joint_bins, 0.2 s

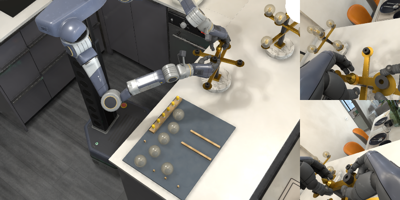R joints 19 49 -59 78 55 -26 68, 623 98 255, 8 97 -25, 100 -8 0, 17, tips 15 24 124, 15 69 125, 6 44 75, -10 41 66, -22 40 59. L joints 23 87 -74 75 45 -102 82, 618 172 261, 0 0 -100, -76 -65 0, 38, tips 15 -20 124, 24 -74 125, 6 -74 125, -10 -40 66, -21 -39 59. Torso joints 706. Base. Camera 1045 -1074 1614, -34 49 -80, 87 48 -8

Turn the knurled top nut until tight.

128 129 128 127 130 128 126 45 128 128 128 128 128 128 128 128 128 128 128 128 128 128 128 128 128 128 128 128 128 128 77 128 124 128 128 132 128 128 132 128 128 128 128 128 128 128 128 128 128 128
